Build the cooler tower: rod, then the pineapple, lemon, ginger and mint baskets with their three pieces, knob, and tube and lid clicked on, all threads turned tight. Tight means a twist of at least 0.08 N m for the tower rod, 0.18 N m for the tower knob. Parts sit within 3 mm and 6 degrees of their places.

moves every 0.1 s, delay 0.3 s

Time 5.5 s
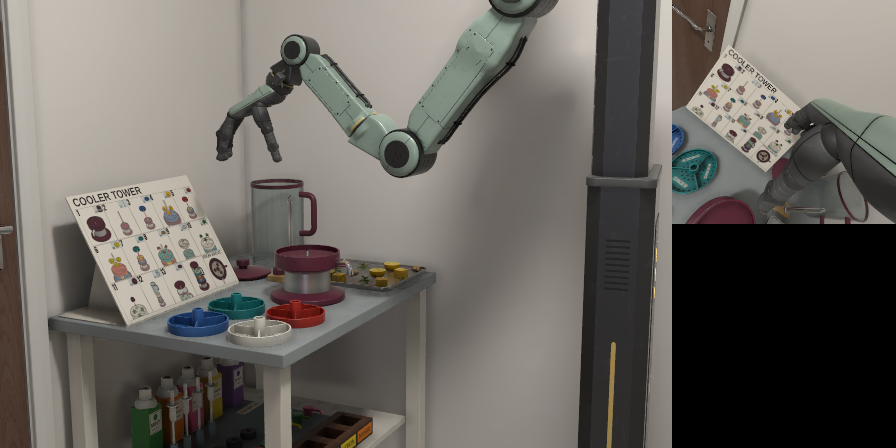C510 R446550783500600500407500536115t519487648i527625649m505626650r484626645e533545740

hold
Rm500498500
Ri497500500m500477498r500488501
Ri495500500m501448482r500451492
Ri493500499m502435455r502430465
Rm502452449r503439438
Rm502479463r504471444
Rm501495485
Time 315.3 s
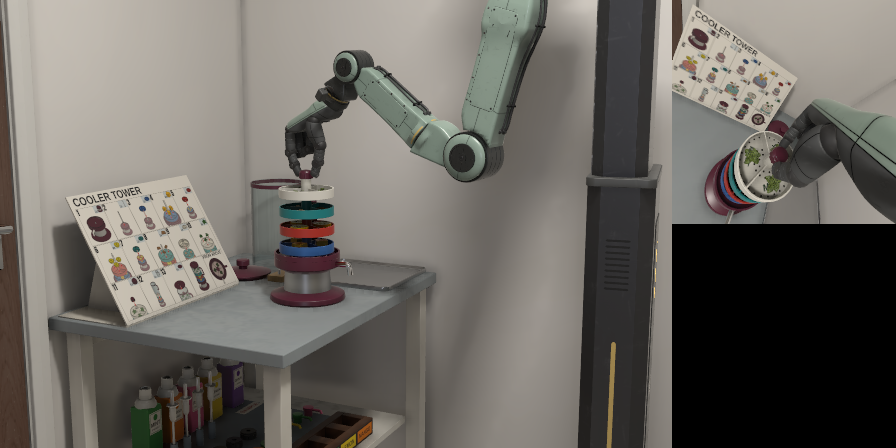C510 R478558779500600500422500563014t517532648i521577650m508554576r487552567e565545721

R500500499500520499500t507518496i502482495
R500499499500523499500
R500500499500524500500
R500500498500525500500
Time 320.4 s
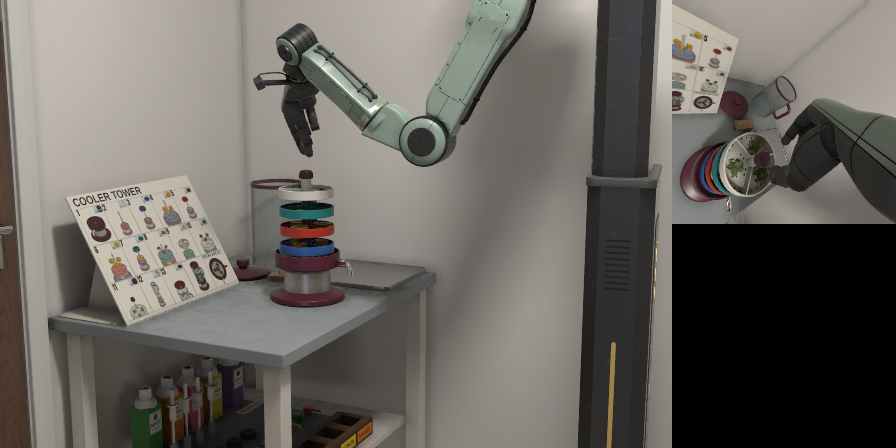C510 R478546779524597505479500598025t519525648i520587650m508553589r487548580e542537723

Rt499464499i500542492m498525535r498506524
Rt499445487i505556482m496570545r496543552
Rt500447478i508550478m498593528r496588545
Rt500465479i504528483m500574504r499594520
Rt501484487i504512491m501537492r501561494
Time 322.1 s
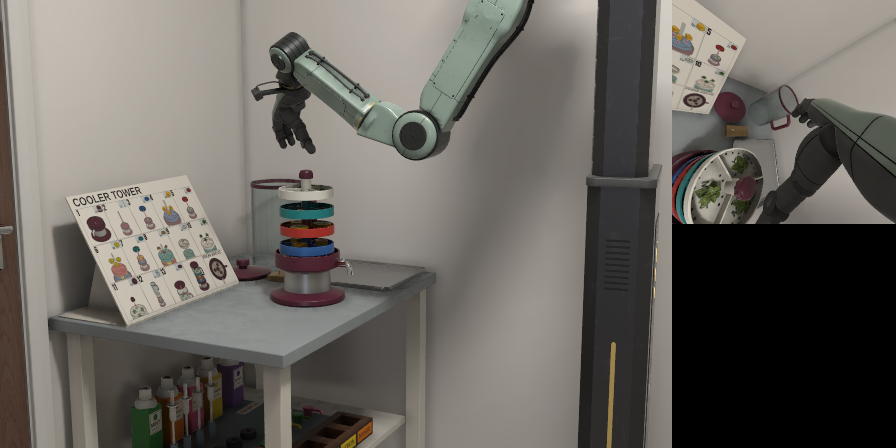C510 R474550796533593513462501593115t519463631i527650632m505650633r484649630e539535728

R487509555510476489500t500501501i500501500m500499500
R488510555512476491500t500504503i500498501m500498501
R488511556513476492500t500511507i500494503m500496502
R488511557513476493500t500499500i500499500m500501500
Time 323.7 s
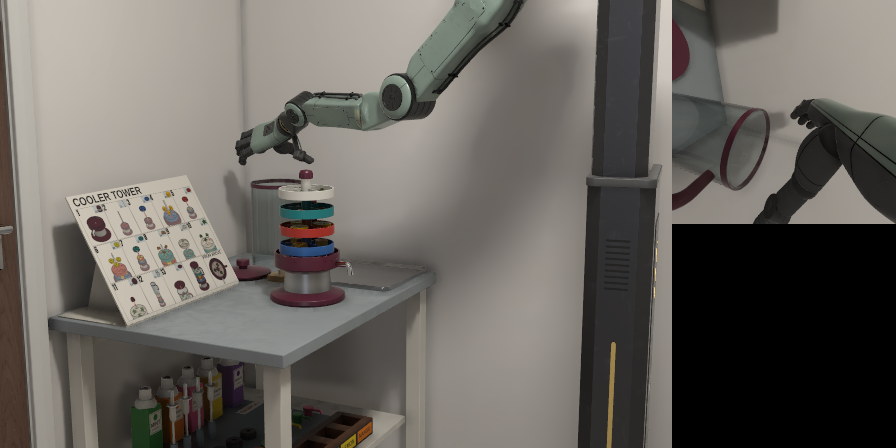C510 R456563871519557580403501523115t519465635i527646634m505647635r484647631e534517760

R499523500
R499526500
R499524500
R500521500
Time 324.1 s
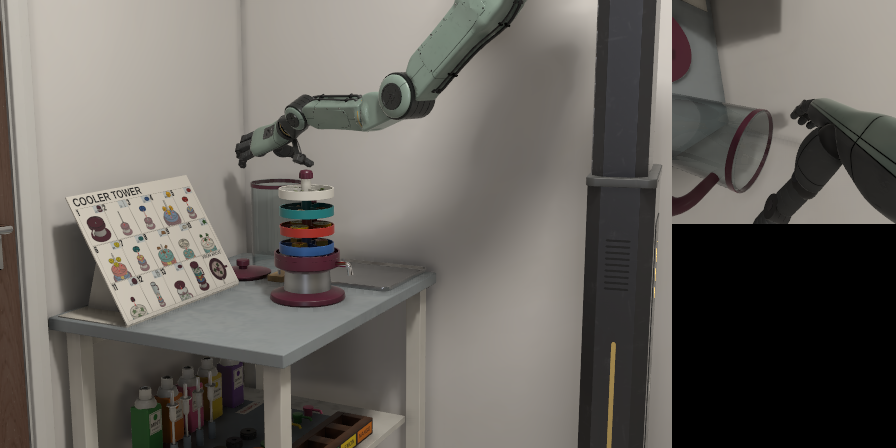C510 R456567872519557580403501523115t519465635i527646634m505647635r484647631e534516760

R500518500
R500510500
hold
hold
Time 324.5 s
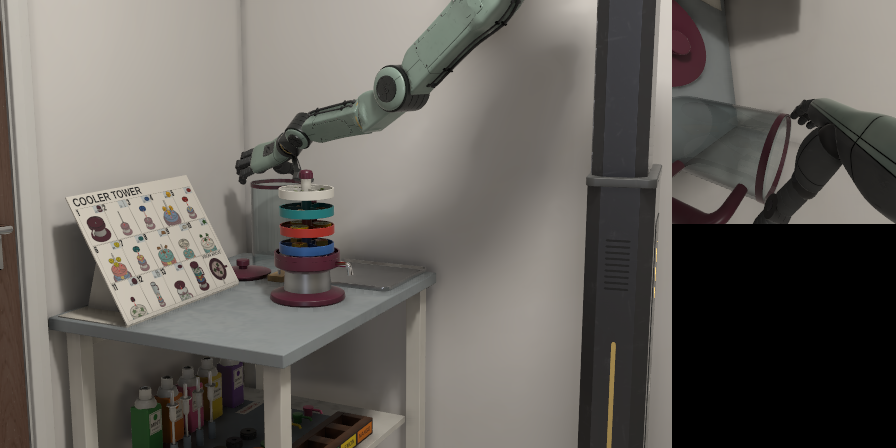C510 R456577872519557580403501523115t519465635i527646634m505647635r484647631e531512763

R500500500
hold
hold
Rt500501501i500499501m500499501r500499501
Rt500505503i500496504m500496504r500496504
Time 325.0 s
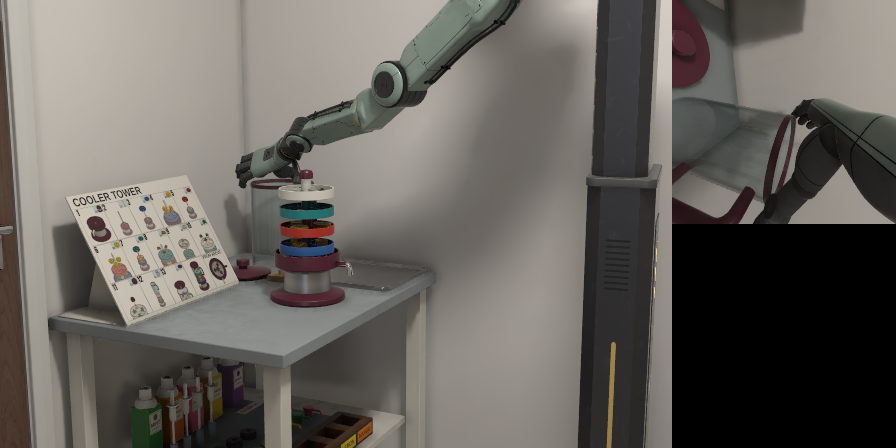C510 R456579872519557580403500523115t519465635i527646634m505647635r484647631e530510764

Ri500495504
Ri500495504m500495504r500495504
Ri500494504m500495504r500494504
Rt500501500i500495504m500495504r500495504
Rt500502501i500495504m500495504r500495504
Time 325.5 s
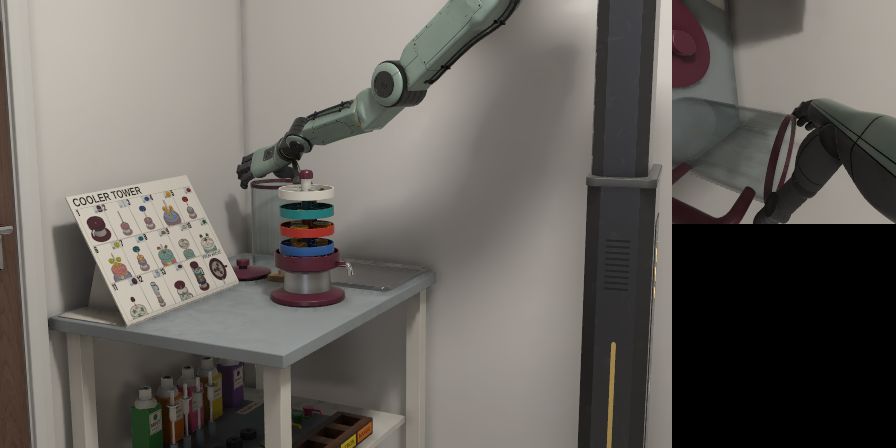C510 R456579872519557580403500523115t519469637i527642638m505643639r484644634e530510764

Rt500503502i500495503m500494503r500495503
Rt500504503i500494504m500494504r500494504
Rt500505503i500499500m500495503r500495503
Rt500505503m500495503r500495503
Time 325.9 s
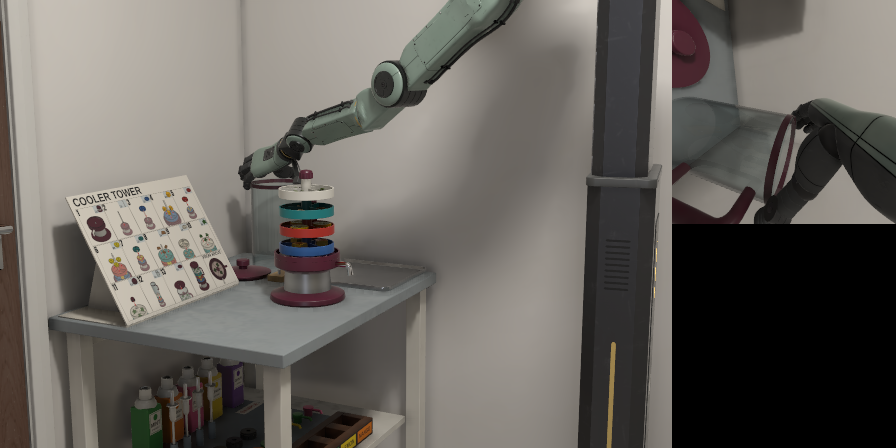C510 R456579872519557580403500523115t519472638i527636643m505637644r484637639e530510764

Rt500502501i500498500m500499500r500494503
Rt501506502i500493503m500496500
Rt501515504i500488505m500493501
R500498500t501522506i500484506m500490502
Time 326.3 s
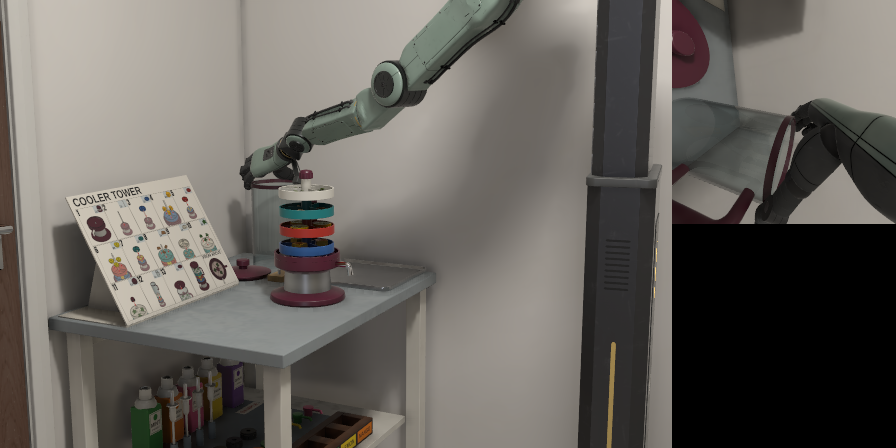C510 R456579872519557580403500523115t519476642i527634643m505633647r484631643e530510764

R500489500
R500479500t500521505i499482506m501488503r500498501
R500473499500499501500t497521504m501488502
R501471496500498501500t495520504
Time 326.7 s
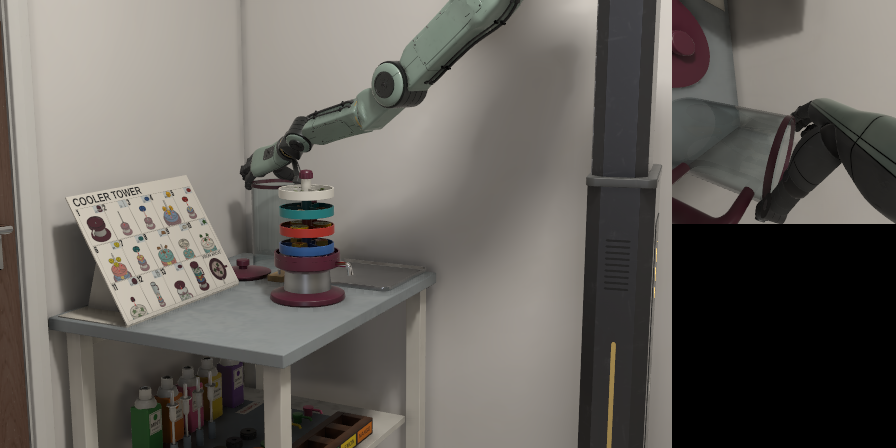C510 R456578872519557580403501523115t521479643i528633645m505632647r484627645e530510764

R502474490501496500500
R504477484501494499500
R505479482500493500500
R505476479500491500500
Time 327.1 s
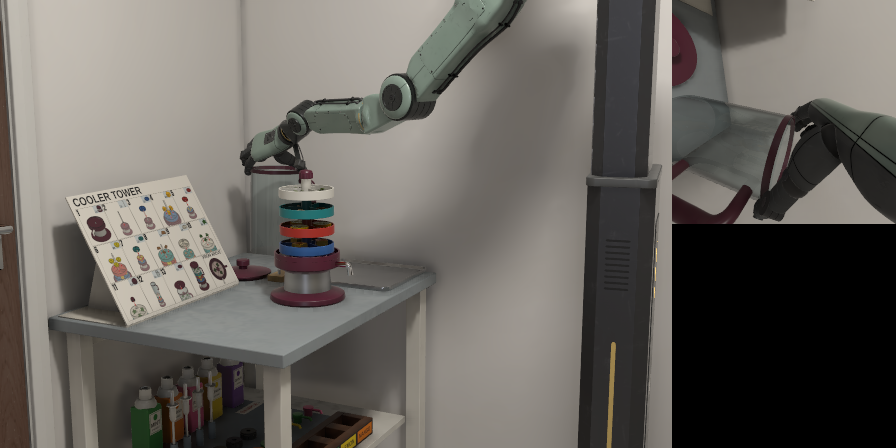C510 R456567870517558580402500520115t522480644i528634645m505633647r484625646e535517760

R506473476500489500500t495519504
R507471474500488500500
R509467471500485500500
R510464467500483500500
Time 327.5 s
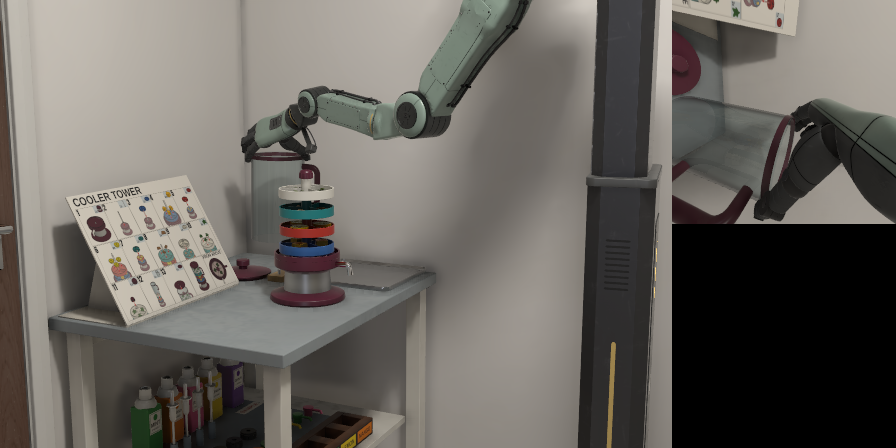C510 R458557861506558582400500507115t522480644i528633645m505633647r484625646e542526753

R510461465500481499500t495519504
R511459463500478499500
R511457462500476500500
R511457463499475500500
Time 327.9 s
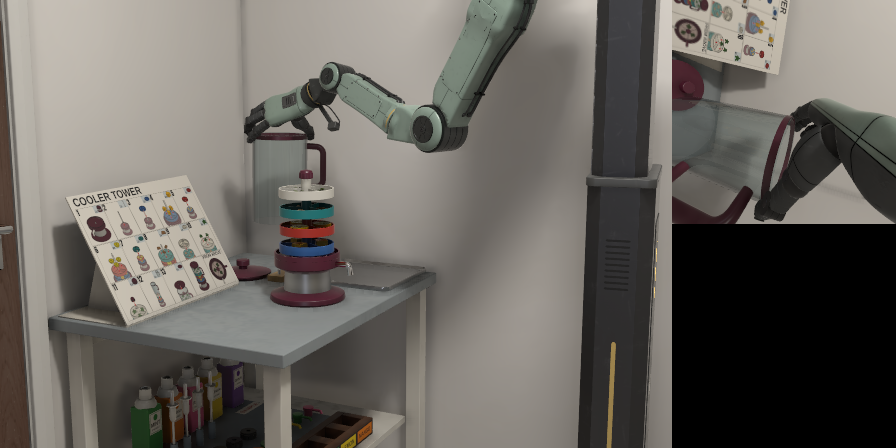C510 R461543847485557581402500482115t521480644i528633645m505632647r484625646e550533747

R511455464499475499500
R511455464499476499500
R512457463499476499500
R513460461499476499500
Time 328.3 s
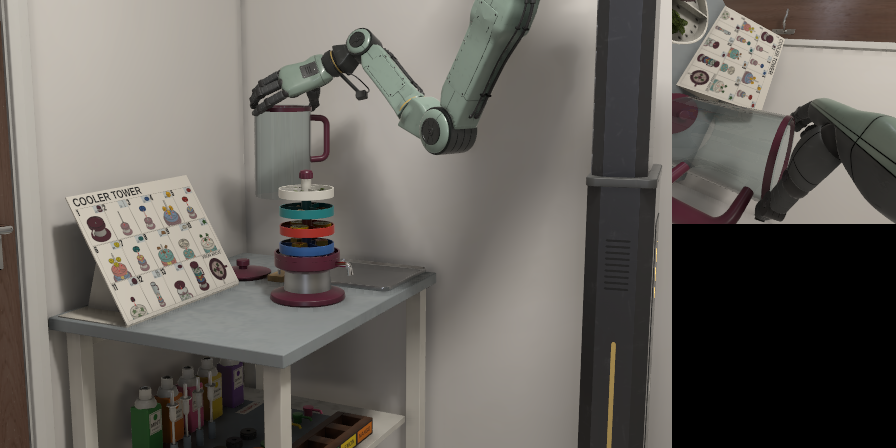C510 R464524829456556570416500446115t520480644i528633645m505632647r484625646e555534748

R514466458499476500500t495519503i499481505m501487502
R517475453499477500500
R518483450499479499500
R517490449499481498500
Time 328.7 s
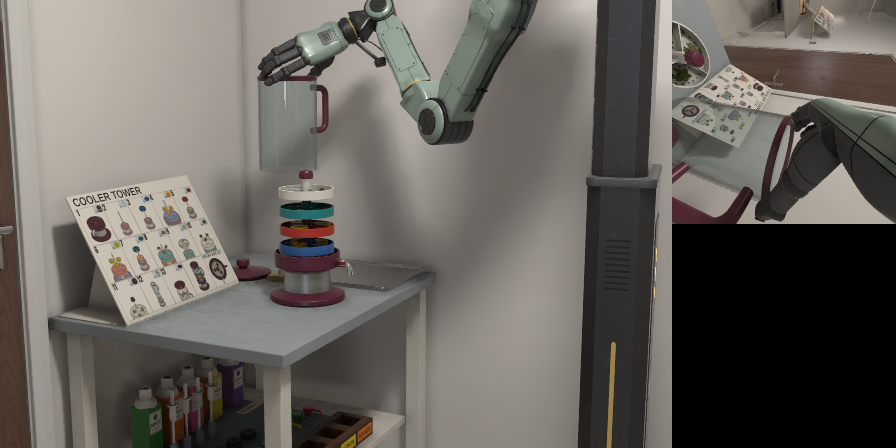C510 R469506811433556549441501419115t520480644i528633645m505632647r484625646e555530756

R515495453498484499500
R511501464498489499500
R507503477499493499500t496517503i498481506m501486502
R503503490
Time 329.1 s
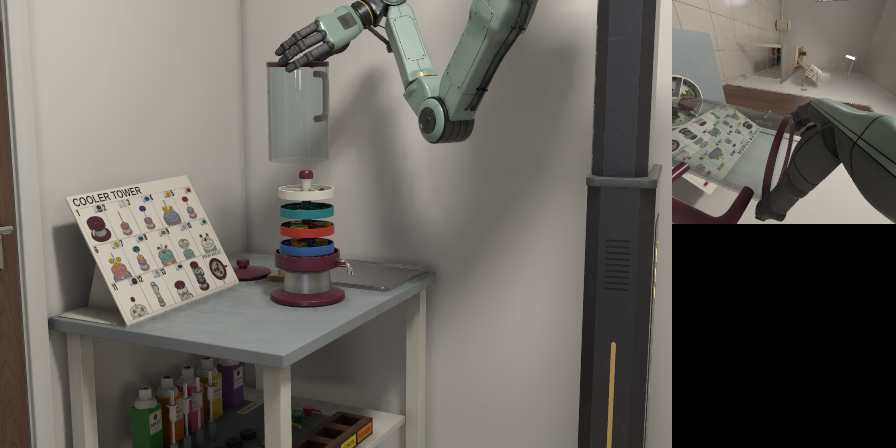C510 R477499787422556526470501405115t520480644i529633645m506633647r484625646e555529758

R500501498499499499500
hold
hold
R501499500500500500500
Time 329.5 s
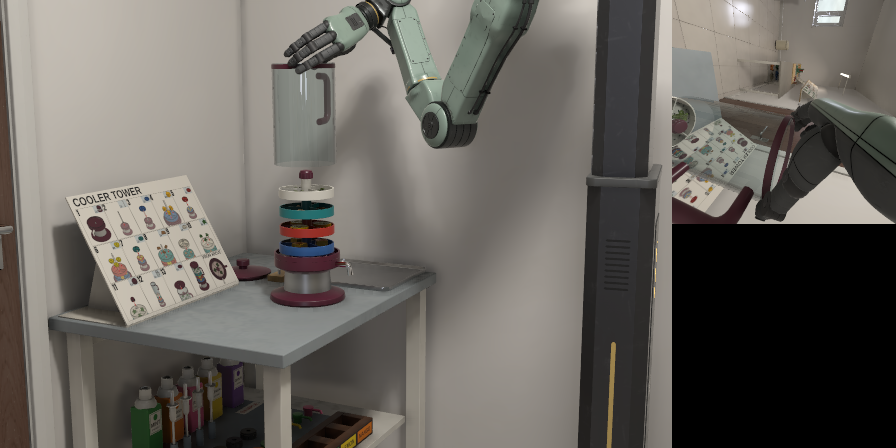C510 R480500778420557518478500402115t520480644i529633645m506633647r484625646e556532754

R501499500
R502503500
R504511501501499501500
R504518501501498501500
R502521500t496516503
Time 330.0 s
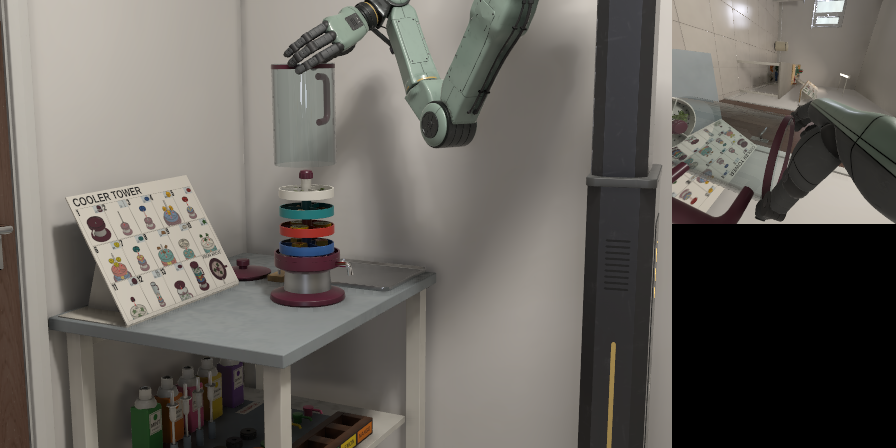C510 R479500778420557517479500402115t520480644i529633645m506633647r484625646e556531755

R501522500
R501523500
R501523500
R501524500
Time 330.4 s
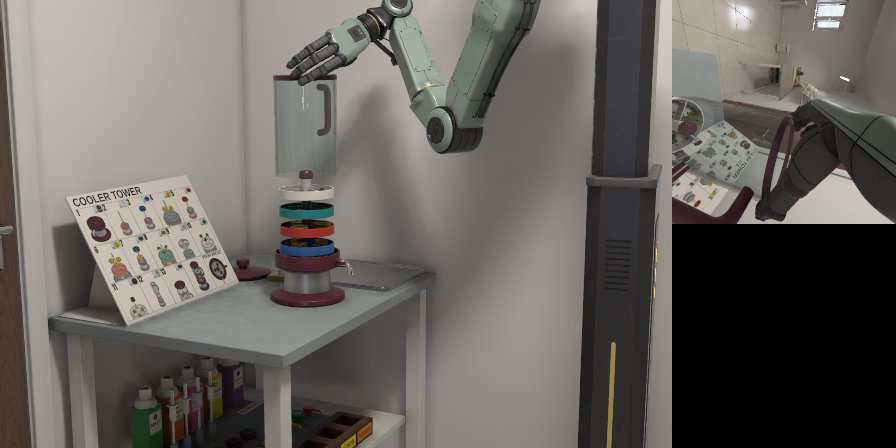C510 R480508779419556516481501402115t520480644i529633645m506633647r484625646e559534751

R501526499
R501527499
R501528500
R500529500t497515503i497480506m501485503
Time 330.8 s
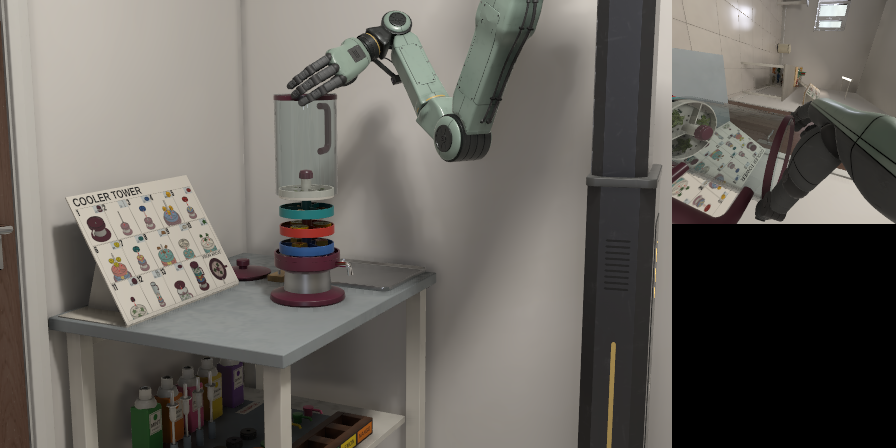C510 R481519779419557516481500402115t520480644i529633645m506633647r484625646e563538744

R500529500
R501530499
R501528499
R501526499
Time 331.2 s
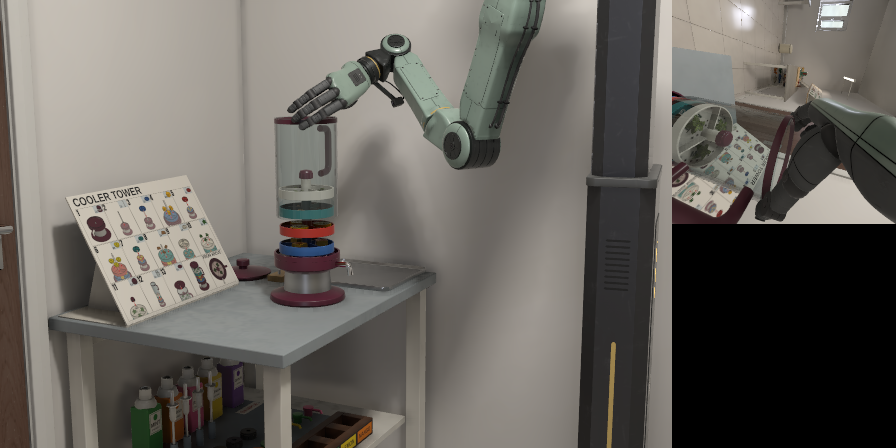C510 R480532779419556516481500402115t520480644i528633645m506633647r484625646e567541738

R501520500
R501510500
R501502500
Rt495515503m501486502
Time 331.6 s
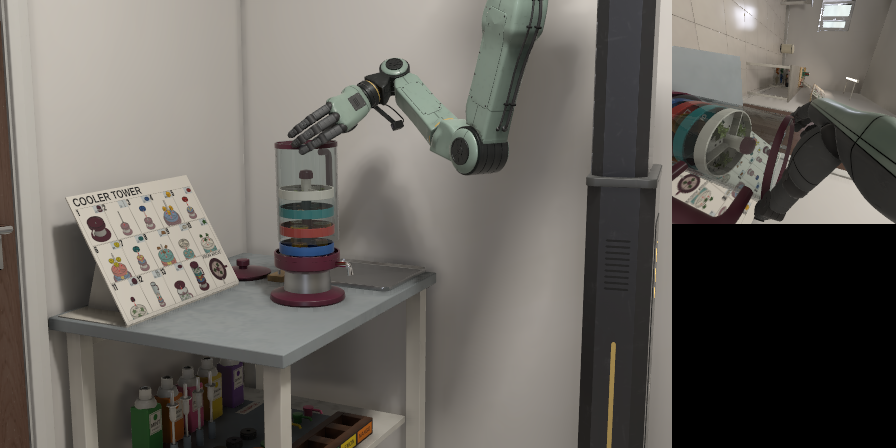C510 R481545779419556516481500402115t521480644i528633645m506632648r484625646e570544733

hold
hold
hold
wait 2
R501498499
